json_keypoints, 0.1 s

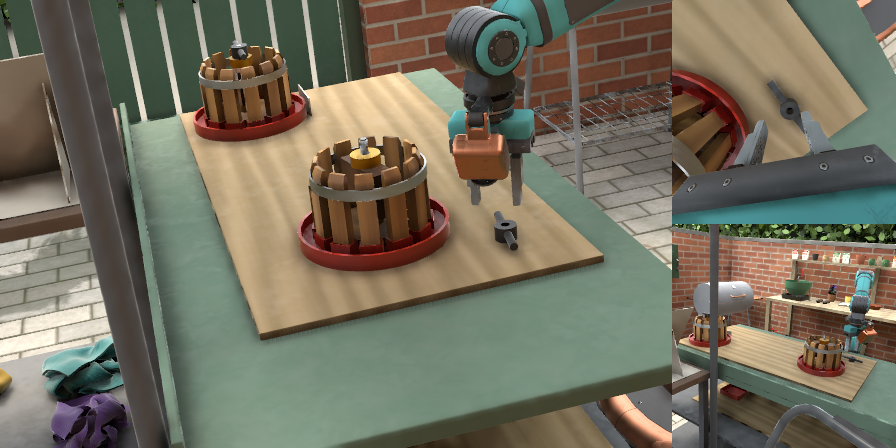R 460 230 80, -1 -1 -100, -97 24 1, 47. Base. Camera 520 1639 711, 11 -90 -42, -99 -6 -12
{"arm": {"points": [460.7, 230.7, 199.5, 492.3, 221.6, 79.3, 426.9, 238.2, 79.8]}, "base": [0.0, 0.0, 0.000]}

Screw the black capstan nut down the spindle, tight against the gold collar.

{"arm": {"points": [450.4, 232.3, 179.4, 483.2, 223.8, 59.5, 418.1, 241.4, 59.4]}, "base": [0.0, -0.1, 0.000]}
